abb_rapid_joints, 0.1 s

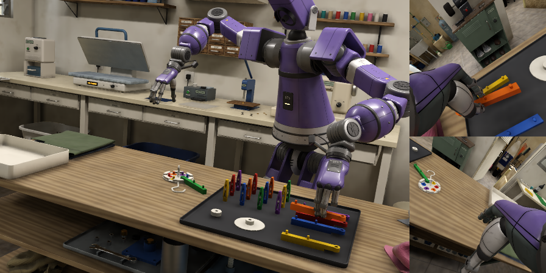R joints 21 115 -35 121 97 -17 4, 370 -389 222, 0 0 -100, 95 30 0, 96, tips 15 -12 123, 21 106 124, 4 106 125, -13 107 122. L joints 44 71 -45 82 47 -45 48, 483 519 84, 0 0 -100, -89 -46 0, 8, tips 14 -33 125, 25 -54 126, 8 -57 125, -10 -38 58. Torso joints 507. Base. Camera 1414 1124 489, -63 -75 -22, -77 63 9
T_ROB_R: MoveAbsJ [21.2,115.4,-35.1,121.2,97.0,-17.4,3.9], vmax, fine, tool0;
T_ROB_R: g_MoveTo 96.0;
T_ROB_R: Set_thumb [15.0,-12.0,123.1];
T_ROB_R: Set_index [21.1,105.6,124.2];
T_ROB_R: Set_middle [4.0,106.3,125.3];
T_ROB_R: Set_ring [-12.5,106.7,121.6];
T_ROB_L: MoveAbsJ [44.0,71.2,-45.1,81.9,47.5,-45.2,47.6], vmax, fine, tool0;
T_ROB_L: g_MoveTo 7.9;
T_ROB_L: Set_thumb [13.7,-32.6,124.7];
T_ROB_L: Set_index [24.6,-54.2,126.2];
T_ROB_L: Set_middle [7.7,-56.9,125.4];
T_ROB_L: Set_ring [-10.1,-38.2,58.1];
Set_torso [507.3];
Set_base [0.0,0.0,0.0];

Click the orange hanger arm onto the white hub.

T_ROB_R: MoveAbsJ [21.2,115.3,-35.1,121.2,97.1,-17.4,3.8], vmax, fine, tool0;
T_ROB_L: MoveAbsJ [44.8,73.4,-44.1,88.1,47.5,-49.5,49.6], vmax, fine, tool0;
T_ROB_L: g_MoveTo 0.0;
T_ROB_L: Set_thumb [19.3,-61.7,112.7];
T_ROB_L: Set_index [20.5,-39.1,119.3];
T_ROB_L: Set_middle [5.5,-44.4,118.8];
T_ROB_L: Set_ring [-10.2,-38.8,57.9];
